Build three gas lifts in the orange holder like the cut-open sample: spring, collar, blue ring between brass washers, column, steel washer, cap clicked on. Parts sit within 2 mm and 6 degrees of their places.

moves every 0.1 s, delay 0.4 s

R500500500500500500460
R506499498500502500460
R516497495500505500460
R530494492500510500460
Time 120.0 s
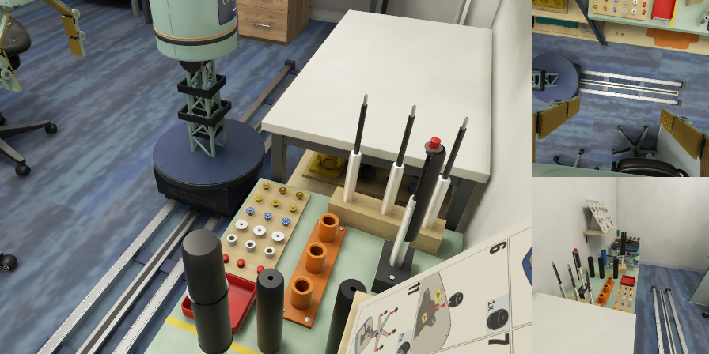C540 R377604469500600500461500408176e396410511

R542492489500514500460
R550490486500516500460
R553490484500518500460
R553490484500518499460
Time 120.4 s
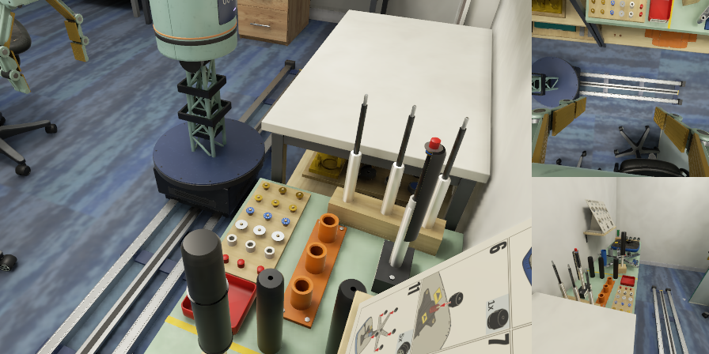C540 R384603467500600500453500412142e401409510

R554490485500518498460
R555490485500518498460
R554490485500518499460
R554489484500518499463
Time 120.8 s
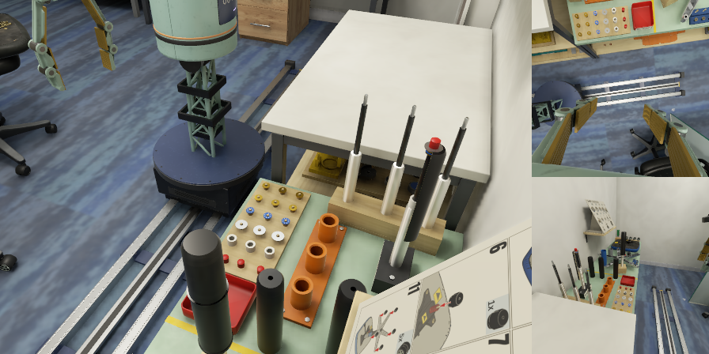C540 R405598461499600500432499426097e418406508

R554489483499518498500
R552490485499517498500
R550491485499516498500
R542492488500513498500
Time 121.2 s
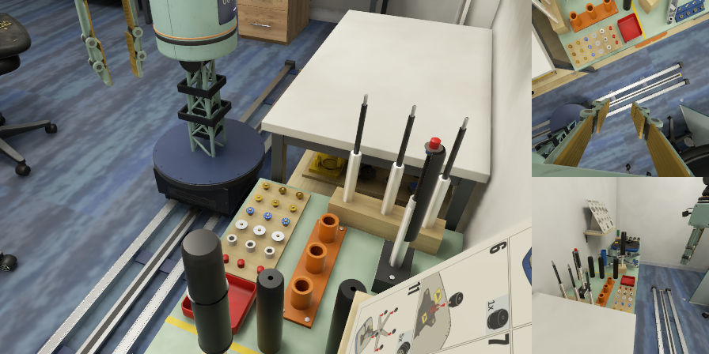C540 R428594455498600501415499447040e434404508

R529495492500510498500
R515497495500506498500
R506499498
hold
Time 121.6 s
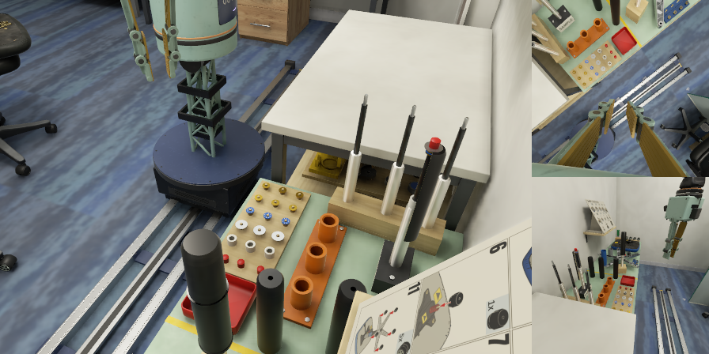C540 R451589448498600500405498470032e448403508

hold
hold
B500498503
B500494510
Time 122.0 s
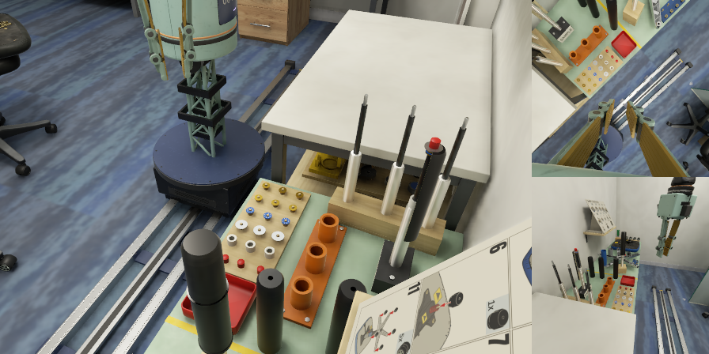C540 R453589447499600500403499474032e450404508

B500487521
B500480532
R500501499500500500500 B499473542
B498467551
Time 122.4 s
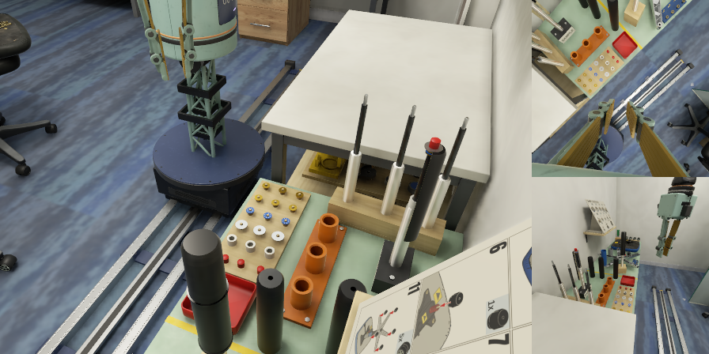C540 R455589447500600500404500473032e451403508

B497461560
B495456567
B492452573
B489450577
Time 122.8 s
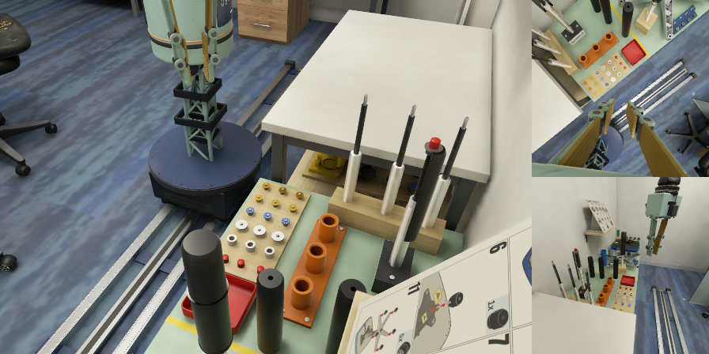C540 R471589440500600500408500462032e460404500

B486448580
B482448582
B478449582
B476451580
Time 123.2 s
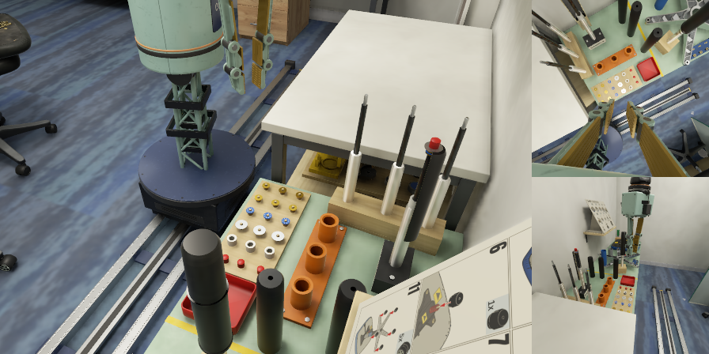C540 R498589434499600500418499443032e475404490

B475454578
B474458574
B473464568
B474470561
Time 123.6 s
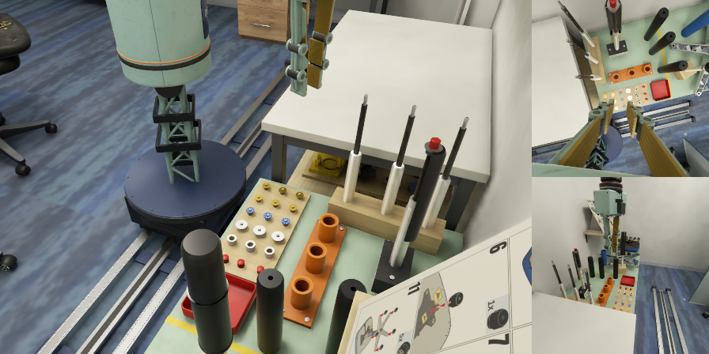C540 R525589434499600500434499425032e489404484

B478475553
B481479545
B484485535
B488490525
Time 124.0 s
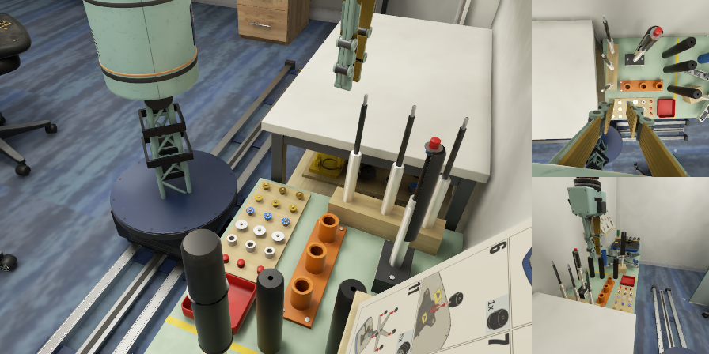C540 R544589443499600500452499412032e497404483

B494495514
hold
hold
hold
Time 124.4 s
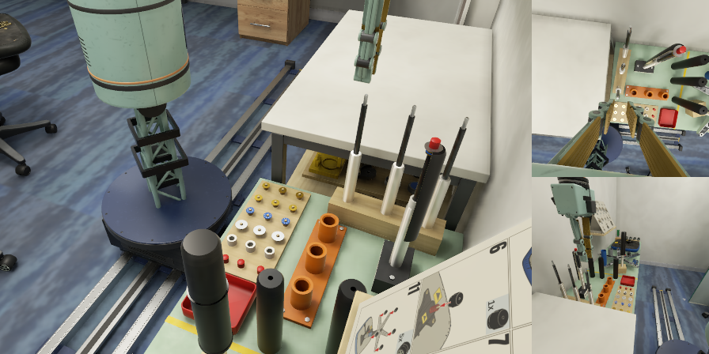C540 R550589448499600499460499408032e501404484

R500500500
hold
hold
R501509499
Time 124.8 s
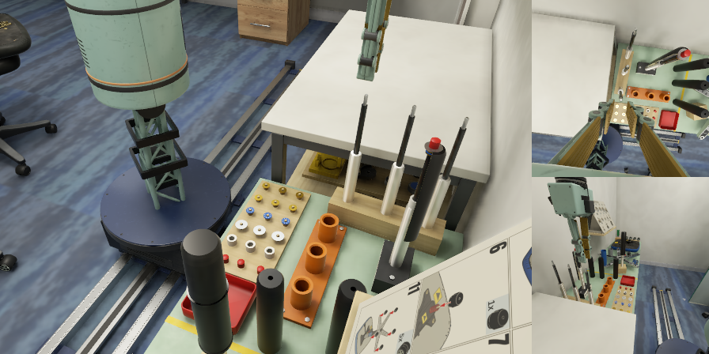C540 R551589449500600500461500408032e501404484

R503518498
R504527498
R503530498500499500500
R502535499
R501538499
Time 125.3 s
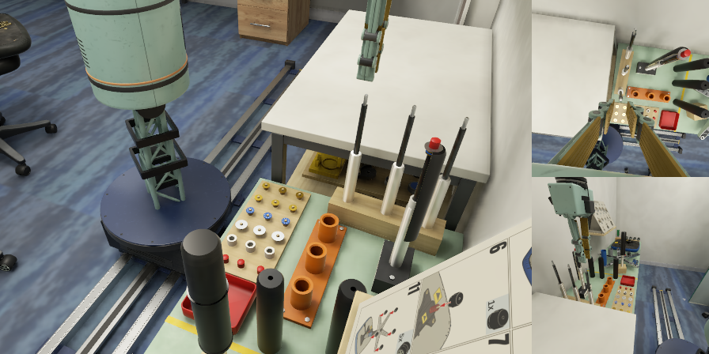C540 R551593448500600500461500408032e503406482

R501535500
R500530500
R500523500
R500517500
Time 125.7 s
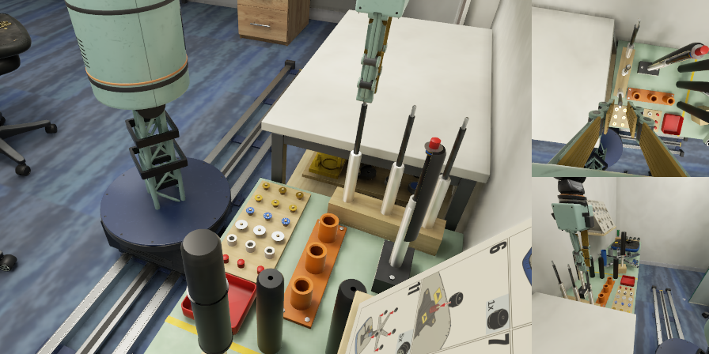C540 R552605448499600500462500408032e511416477

R500509500
R500503500
hold
hold
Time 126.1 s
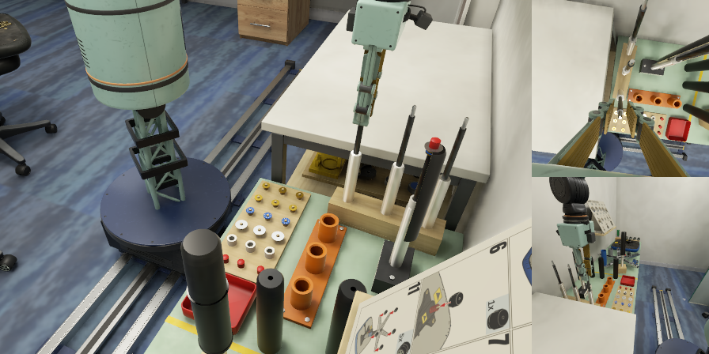C540 R552617448499600500462500408031e516424473

R500500500500500500468
hold
hold
hold
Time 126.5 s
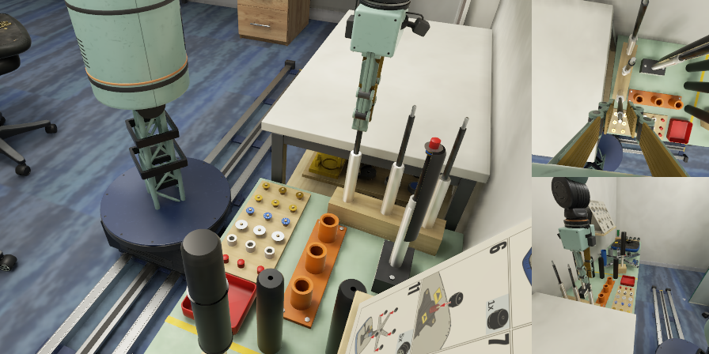C540 R552619448500600500462500408031e516425473

hold
hold
R500499500
R500491500
R500481500500500499500
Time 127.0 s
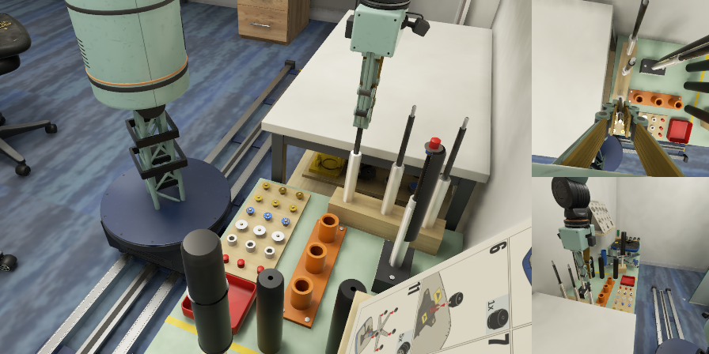C540 R552619448500600500462500408012e516425473

R500468500
R500461500
R499462498
R499470492
